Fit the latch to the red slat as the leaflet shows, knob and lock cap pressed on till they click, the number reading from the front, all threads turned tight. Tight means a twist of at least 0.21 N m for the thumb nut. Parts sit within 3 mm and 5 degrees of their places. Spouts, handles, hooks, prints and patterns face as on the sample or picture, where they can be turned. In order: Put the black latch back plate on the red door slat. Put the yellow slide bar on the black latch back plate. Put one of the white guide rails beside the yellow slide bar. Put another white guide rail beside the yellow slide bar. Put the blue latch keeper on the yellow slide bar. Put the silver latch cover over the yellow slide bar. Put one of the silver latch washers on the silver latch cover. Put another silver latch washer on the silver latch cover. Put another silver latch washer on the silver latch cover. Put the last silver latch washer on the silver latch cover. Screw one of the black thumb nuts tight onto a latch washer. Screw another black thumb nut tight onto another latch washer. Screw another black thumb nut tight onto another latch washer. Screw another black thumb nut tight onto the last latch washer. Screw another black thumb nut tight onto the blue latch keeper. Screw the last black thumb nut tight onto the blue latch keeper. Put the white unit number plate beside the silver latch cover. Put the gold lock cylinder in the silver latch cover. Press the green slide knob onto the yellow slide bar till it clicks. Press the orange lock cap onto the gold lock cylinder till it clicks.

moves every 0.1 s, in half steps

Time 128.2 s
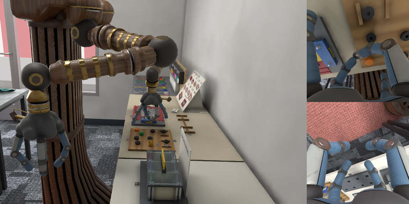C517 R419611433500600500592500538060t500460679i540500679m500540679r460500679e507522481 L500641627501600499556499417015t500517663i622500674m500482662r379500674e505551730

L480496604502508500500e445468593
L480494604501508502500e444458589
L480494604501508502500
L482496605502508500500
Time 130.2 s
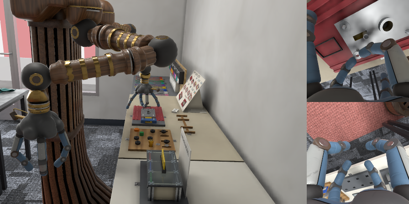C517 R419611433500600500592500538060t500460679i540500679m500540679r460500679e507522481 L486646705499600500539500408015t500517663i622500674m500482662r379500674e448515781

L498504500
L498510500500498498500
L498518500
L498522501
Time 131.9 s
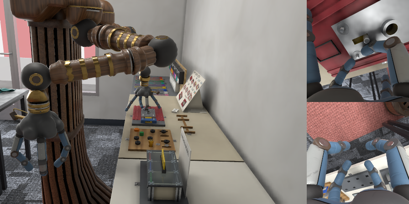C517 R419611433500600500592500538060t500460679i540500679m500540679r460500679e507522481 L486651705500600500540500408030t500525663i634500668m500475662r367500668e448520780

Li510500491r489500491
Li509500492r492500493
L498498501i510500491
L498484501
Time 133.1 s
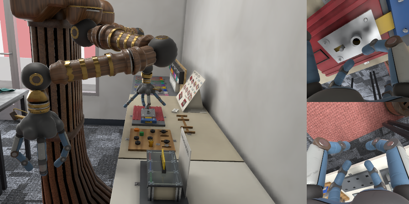C517 R419611433500600500592500538060t500460679i540500679m500540679r460500679e508522481 L491641683500600500532500405034t500527663i644500659m500473663r354500658e468523772

L521500384500514500500
L522500382498514500500
L522500382498514500500
L521500384498514500500
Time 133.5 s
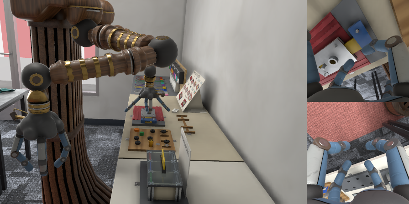C517 R419611433500600500592500538060t500460679i540500679m500540679r460500679e507522481 L497642657500600500522500402034t500527663i644500659m500473663r354500658e491534753

L523500384500514500500
L521500384500516500500
L521500384498516500500
L523500384499514498500e556528395
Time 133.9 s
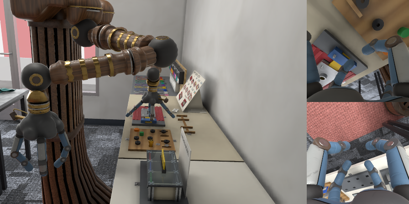C517 R419611433500600500592500538060t500460679i540500679m500540679r460500679e507522481 L501642634499600501512501401034t500527663i644500659m500473663r354500658e509540729

L523500384499514498500
L521500384498514500500
L521500386498514500500
L523500386498514500500
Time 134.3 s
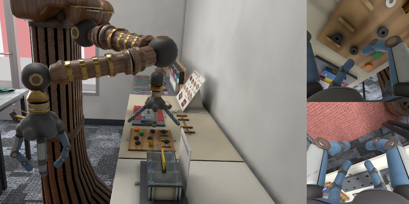C517 R419611433500600500592500538060t500460679i540500679m500540679r460500679e507522481 L507642607499600501501501400034t500527663i644500659m500473663r354500658e519544703

L523500386499514498500
L520504396497512497500
L517510409496508499500
L513518433498506500500
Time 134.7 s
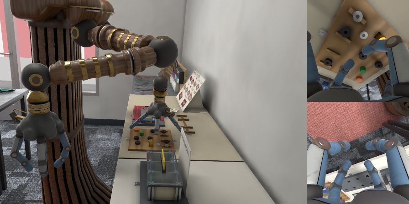C517 R419611432500600500592500538060t500460679i540500679m500540679r460500679e507522481 L512644580499600501491501400034t500527663i644500659m500473663r354500658e523546680

L509526455499506498500
L505530479e492524475
L501528494496502499500
L500516502
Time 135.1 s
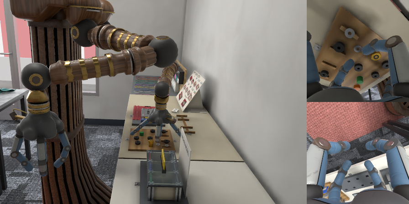C517 R419611433500600500592500538060t500460679i540500679m500540679r460500679e507521481 L514650574499600501488501401034t500527663i644500659m500473663r354500658e522550673

hold
hold
hold
L498506501
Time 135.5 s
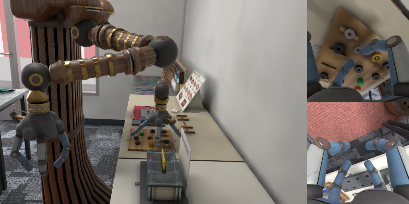C517 R419611433500600500592500538060t500460679i540500679m500540679r460500679e507521481 L514651574500600500488500401034t500527663i644500659m500473663r354500658e522550674

L496512501500498498500
L495518503
L497520503
L500518502
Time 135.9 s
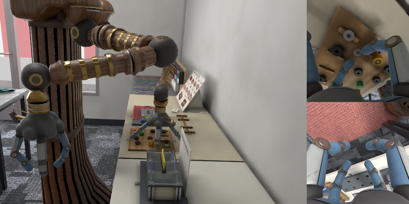C517 R419611433500600500592500538060t500460679i540500679m500540679r460500679e507521481 L513654574500600500489500401034t500527663i644500659m500473663r354500658e521552673

L498516501
L498512501
L498506501
L498502501
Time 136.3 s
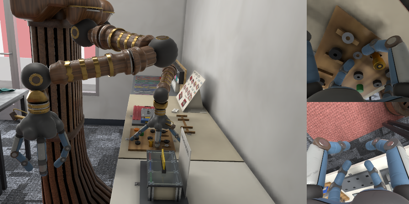C517 R419611433500600500592500538060t500460679i540500679m500540679r460500679e507521481 L513657574500600500488500401033t500526662i644500659m500473662r354500658e521553672

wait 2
Lt500496501m500504501
hold
Lt500496500m500504500
Lt500495500m500505500
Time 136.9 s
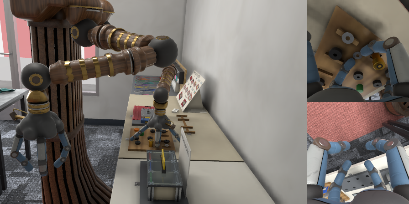C517 R419611433500600500592500538060t500460679i540500679m500540679r460500679e507521481 L513657574500600500488500401026t500522663i644500659m500477663r354500658e521553672

Lm500505500
Lt500496501
Lt500496501m500504501
Lt500501500m500500501
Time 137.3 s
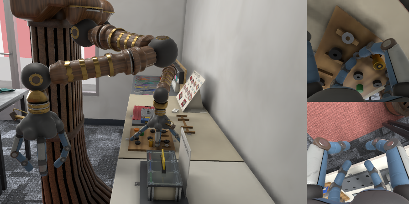C517 R419611433500600500592500538060t500460679i540500679m500540679r460500679e507521481 L513657574500600500488500401017t500517663i644500659m500481663r354500658e521553672

Lt500499499i500500499m500503498r502500502
Lt500498497i496500503m500505496r506500505
L498498501i493500505r507500506
L498492501t500497498i495500504r508500506
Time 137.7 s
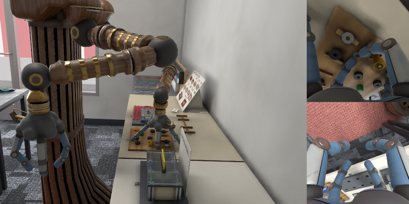C517 R419611433500600500592500538060t500460679i540500679m500540679r460500679e507521481 L513657574500600500488500401017t500518662i636500666m499482662r359500662e521553672

L498484501i497500502r508500506
L499480504m501505497r508500506
L499476504i501500500r508500505
L498468501r508500505
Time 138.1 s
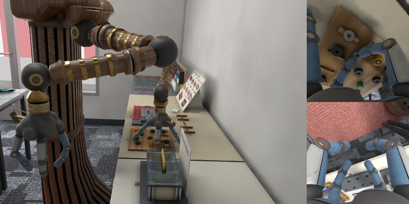C517 R419611433500600500592500538060t500460679i540500679m500540679r460500679e507521481 L514653574500600500488500401017t500518662i630500671m499482662r368500669e521551673

L498464508500502500500
L497466520i499500501r506500503
L495470536500504500500i496500502r505500503
L494474554500504500500
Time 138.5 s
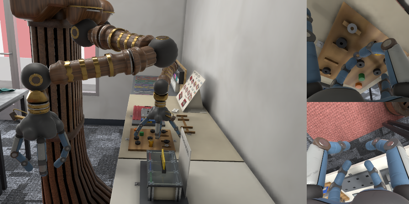C517 R419611433500600500592500538060t500460679i540500679m500540679r460500679e507521481 L513646578501600500486500401016t500518662i631500670m499482662r376500673e523547678

L493480575500506500500i499500500r503500501
L491486591500508502500i496500502r502500501
L491490599501508502500i495500503m502505497e489486590
L490492603502510500500e485484591
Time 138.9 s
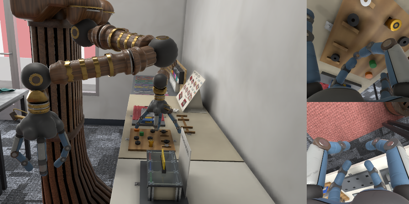C517 R419611433500600500592500538060t500460679i540500679m500540679r460500679e507521481 L512643596500600500481500402017t500518662i625500672m499482662r379500674e522543696

L490492603502510500500i496500502e481480590
L490492603502510500500
L490494603502510500500
L492494605501512502500
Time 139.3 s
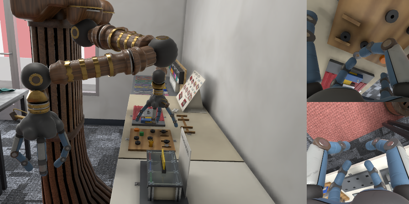C517 R419611433500600500592500538060t500460679i540500679m500540679r460500679e507522481 L510641619501600500473500404017t500518662i621500674m500482663r379500675e516537717

L492492605501512502500
L492492603500510500500
L490494603500510500500
L490492605502510500500
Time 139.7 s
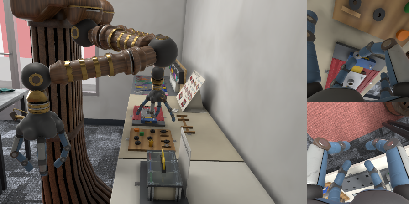C517 R419611433500600500592500538060t500460679i540500679m500540679r460500679e507522481 L508640642500600499465500406017t500518662i621500674m500482663r379500675e506528738

L490492603502510500500
L491494599501510502500
L493498591501508502500e445466562
L492504579500506500500e447476555
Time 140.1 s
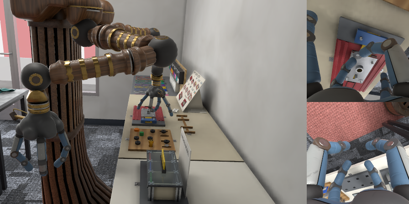C517 R419611433500600500592500538060t500460679i540500679m500540679r460500679e507522481 L507639663500600500458500409017t500518662i621500674m500482663r379500675e494519754

L492514562500504500500
L495522544502502500500
L497526528502502500500
L499526512500502500500
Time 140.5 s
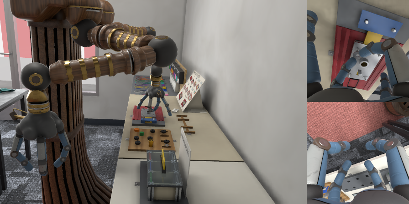C517 R419611433500600500592500538060t500460679i540500679m500540679r460500679e507522481 L506643673500600500455500410017t500518662i621500674m500482663r379500675e487518760

L499520504
L498510501
hold
hold
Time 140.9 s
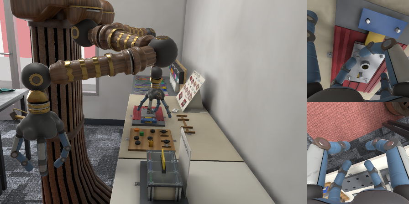C517 R419611433500600500592500538060t500460679i540500679m500540679r460500679e507522481 L506646674499600500455500411017t500518662i621500674m500482663r379500675e487520759

hold
L498504500
L498510500500502498500
L500516502
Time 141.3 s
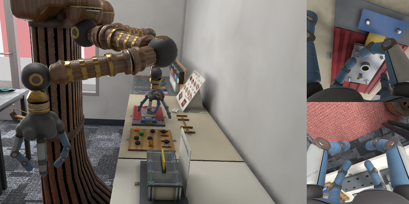C517 R419611433500600500592500538060t500460679i540500679m500540679r460500679e507522481 L506648673500600500454501411017t500518662i621500674m500482663r379500675e488521759

L498518501
L498516501
L498512501
Lm500504497
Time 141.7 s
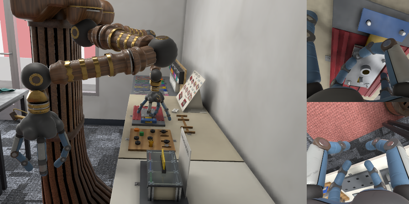C517 R419611433500600500592500538060t500460679i540500679m500540679r460500679e507522481 L506651674500600500454501411016t500518662i621500674m500482662r379500675e488524759

hold
hold
Lt500499499m500502499
L500498502t500501500m501500500
Lm500499500
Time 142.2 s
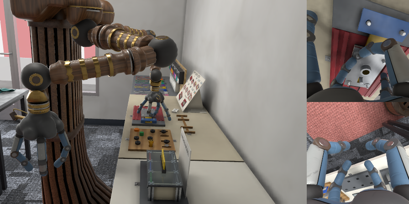C517 R419611433500600500592500538060t500460679i540500679m500540679r460500679e507522481 L506651674500600500454501411016t500518662i621500674m500482662r379500675e488524759

L498500501t500502500m500498500
L498500501t500506500i510500494m500493500r490500494
L498498501t500508500i516500490m500492500r484500490
Li518500488m500494501r484500489
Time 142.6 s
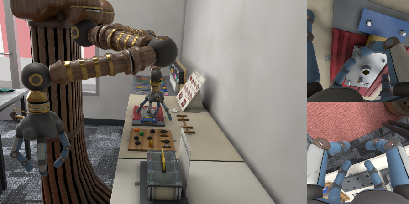C517 R419611433500600500592500538060t500460679i540500679m500540679r460500679e507522481 L506651673500600500454501411027t500524662i630500670m500477662r371500670e488524759

Lt500503501i514500490r486500489
Li509500493r490500492
Li505500495
L498498501i503500497r496500497
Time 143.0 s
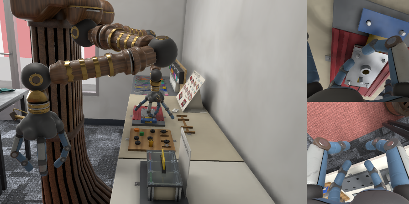C517 R419611433500600500592500538060t500460679i540500679m500540679r460500679e507522481 L506651673500600500454501411033t500527663i644500659m500474663r356500659e488524759

L498486500500498500500
L499472496
L503466482500494500500
L504470462500490500500
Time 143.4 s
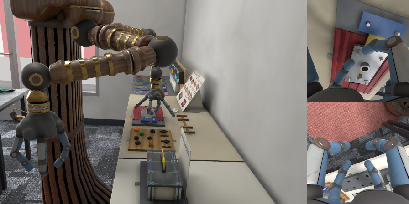C517 R419611433500600500592500538060t500460679i540500679m500540679r460500679e507522481 L506646671500600500457500410033t500527663i645500658m500474663r354500657e489521758

L510476437500484500500
L513484417500480500500
L516492399500476500500
L518494389500472500500
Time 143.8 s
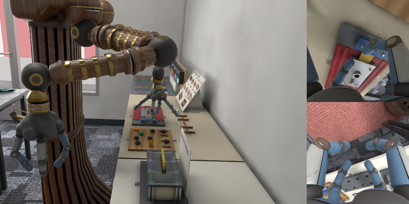C517 R419611433500600500592500538060t500460679i540500679m500540679r460500679e507522481 L510642654500600501471501404033t500527663i645500658m500474663r354500657e499527747

L519496387498470500500
L519496387499468498500e549556411
L517496387499466498500
L517496387498466500500
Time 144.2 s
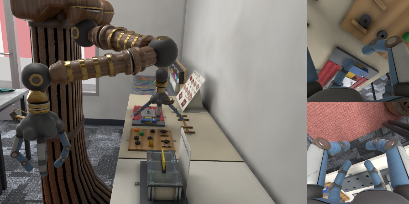C517 R419611433500600500592500538060t500460679i540500679m500540679r460500679e507522481 L514642628500600501496501400033t500527663i645500658m500474663r354500657e511539727

L519496387500468500500
L519496387500468498500
L517494387499466498500
L517494387499468498500
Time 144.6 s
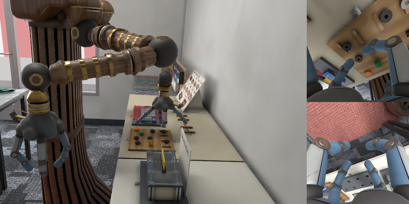C517 R419611433500600500592500538060t500460679i540500679m500540679r460500679e507522481 L519641602499600501522501402033t500527663i645500658m500474663r354500657e519546703

L518496389499470498500e515528394
L518498391498470500500
L517500401499474498500
L514506413497480497500
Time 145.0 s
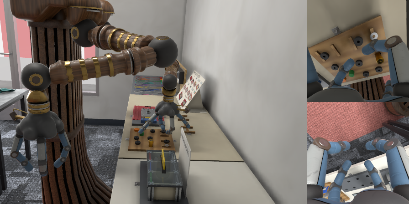C517 R419611433500600500592500538060t500460679i540500679m500540679r460500679e507522481 L523641578499600501543502410033t500527663i645500658m500474663r354500657e522551680

L510516437497486497500
L507524458499490498500
L504528478499492498500
L501528494
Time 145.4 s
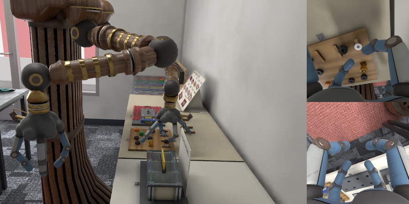C517 R419611433500600500592500538060t500460679i540500679m500540679r460500679e508522481 L525646567499600501552501414033t500527663i645500658m500474663r354500657e520554669

L500516502498498500500
hold
hold
hold
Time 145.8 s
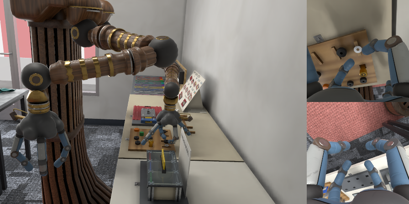C517 R419611433500600500592500538060t500460679i540500679m500540679r460500679e507522481 L525648567499600500552501415033t500527663i645500658m500474663r354500657e520555669

hold
L500506502499500498500
L497512503
L497518503
L500520502
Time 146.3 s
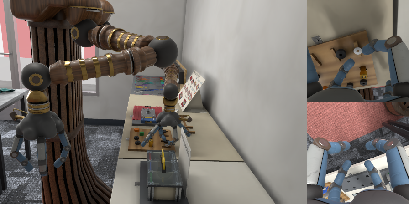C517 R419611433500600500592500538060t500460679i540500679m500540679r460500679e507522481 L525651567500600500553500415033t500527663i645500658m500474663r354500657e520556669

L498520501
L498516501
L498512501
L497508503
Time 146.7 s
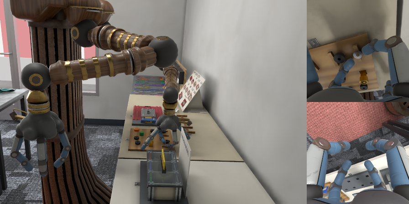C517 R419611433500600500592500538060t500460679i540500679m500540679r460500679e507522481 L525655567500600500552500415033t500527663i645500658m500474663r354500657e519558668

hold
hold
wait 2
Lt500497500m500503500
Lt500495500m500505500
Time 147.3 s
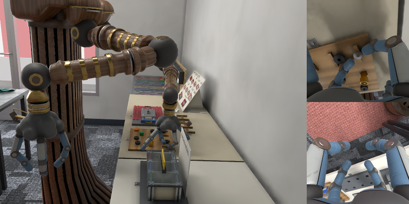C517 R419611433500600500592500538060t500460679i540500679m500540679r460500679e507522481 L525655567500600500552500415032t500526663i645500658m500474663r354500657e519558668

Lt500495500
Lt500495500m500505500
Lt500495500m500505500
Lt500495500m500505500
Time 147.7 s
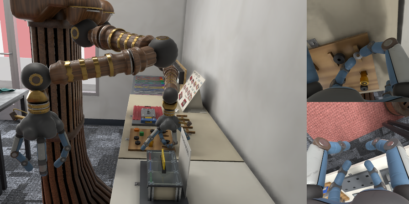C517 R419611433500600500592500538060t500460679i540500679m500540679r460500679e507522481 L525655567500600500552500415019t500519663i645500658m500481663r354500657e519558668

Lt500495500m500505500
Lt500499499m500502499
Lt500497497i496500504m499505496r504500504
Li493500506m499506495r507500506
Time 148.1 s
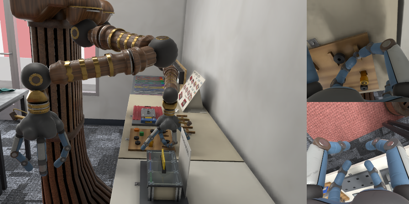C517 R419611433500600500592500538060t500460679i540500679m500540679r460500679e507522481 L525655567500600500552500415015t500517663i645500658m500482663r355500658e519558668

L498498501t500496497i492500506m500506496r508500506
L498492501t500496498i492500506r508500506
L498484501i492500506r508500506
L500480502i492500505r508500505
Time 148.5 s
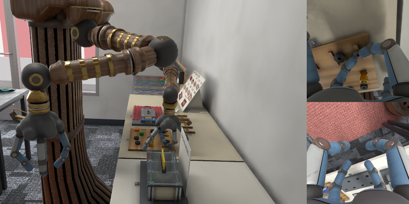C517 R419611433500600500592500538060t500460679i540500679m500540679r460500679e507522481 L525654567500600500552500415014t500517663i635500666m500483663r365500666e519557668

L500480502i492500505r508500505
L496476507i492500505r508500505
L492472516i493500504r508500505
L487470536i494500504r507500504
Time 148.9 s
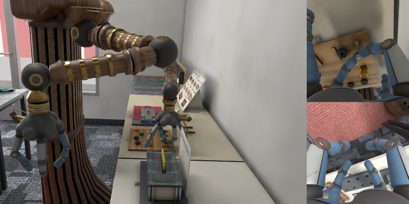C517 R419611433500600500592500538060t500460679i540500679m500540679r460500679e507522481 L524649568500600500552500415014t500517663i625500672m500483663r375500672e520555671

L482474555
L473480572e497500569
L468484587e491504582
L465488596
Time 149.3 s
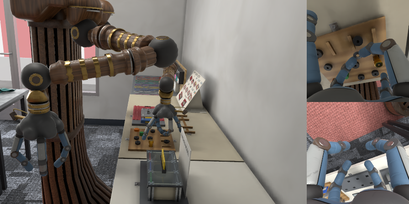C517 R419611433500600500592500538060t500460679i540500679m500540679r460500679e507522481 L519644583501600499553499415014t500517663i622500675m500483663r379500675e519554687

L464492600
L464494600
L464494600
L464492602501498502500
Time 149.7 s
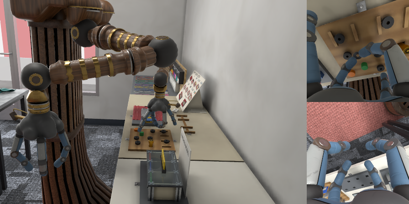C517 R419611433500600500592500538060t500460679i540500679m500540679r460500679e507522481 L512642605501600499552499415014t500517663i622500675m500483663r379500675e515552708

L463492604
L464492602
L464494602e456482590
L464494602e450480590
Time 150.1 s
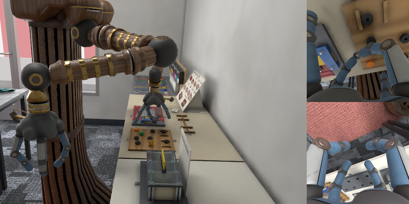C517 R419611433500600500592500538060t500460679i540500679m500540679r460500679e507522481 L504641627500600499553499415014t500517663i622500675m500483663r379500675e506548730

L464492602e446472589
L464492602e440468588
L464494602502498500500
L465494598
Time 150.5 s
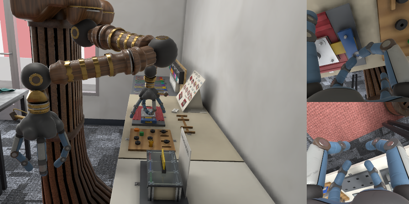C517 R419611433500600500592500538060t500460679i540500679m500540679r460500679e507522481 L496639650501600499554499416014t500517663i622500675m500483663r379500675e492542751

L466494594
L470500585
L473508572
L480516553
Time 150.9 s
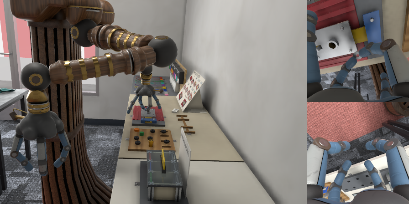C517 R419611433500600500592500538060t500460679i540500679m500540679r460500679e507522481 L490640668501600499554499416014t500517663i622500675m500483663r379500675e476534765

L487524536501500502500
L493528519
L496526507t500496497m501505497
L498516501
